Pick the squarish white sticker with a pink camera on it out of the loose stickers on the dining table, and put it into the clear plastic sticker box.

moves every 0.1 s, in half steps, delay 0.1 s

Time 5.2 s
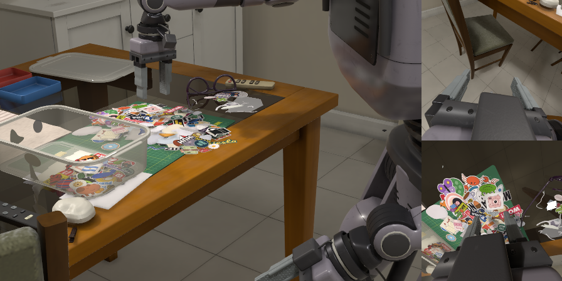C523 R466628617496600496579506561052e539570630 L513650448419559507509500600094e628602437

R490510521501504502500
hold
hold
R498502501
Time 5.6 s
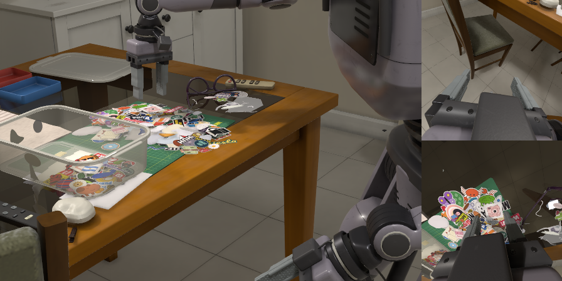C523 R464630621495600496581506559052e538571629 L513650448419559507509500600094e628602437

R497512507502502499500
R497524509502504499500
R498530511503504501500
R498528511503502501500
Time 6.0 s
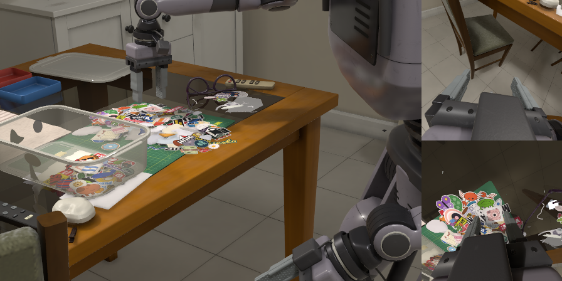C523 R463633622496600497582505557052e537572628 L513650448419559507509500600094e628602437

R498518508502502499500
R499510506
hold
hold
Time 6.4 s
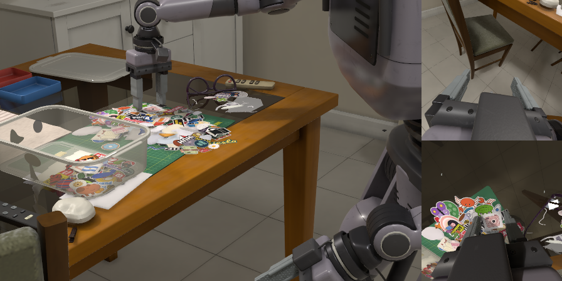C523 R463637624496600498583504556052e536573627 L513650448419559507509500600094e628602437

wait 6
R503504493500498500500
R507506488
R505508490502498499500
R502508496
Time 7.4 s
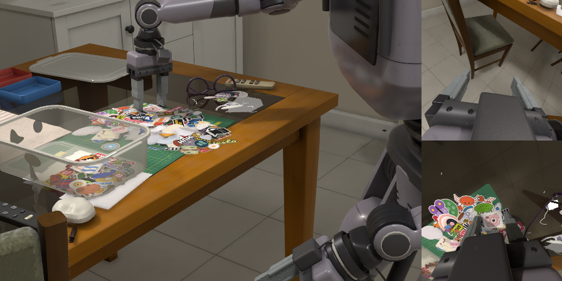C523 R464638623496600498582504557052e537574627 L513650448419559507509500600094e628602437

R499506498
hold
hold
hold
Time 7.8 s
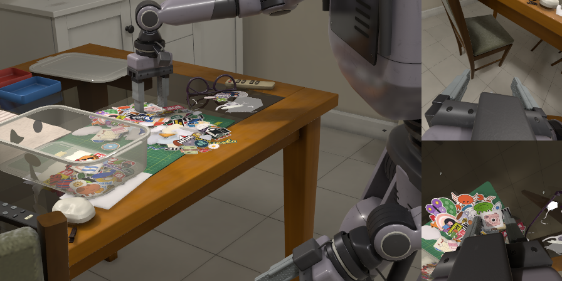C523 R464638622496600499582504557052e537574626 L513650447419559507509500600094e628602437

R500504500500500500469
hold
hold
hold
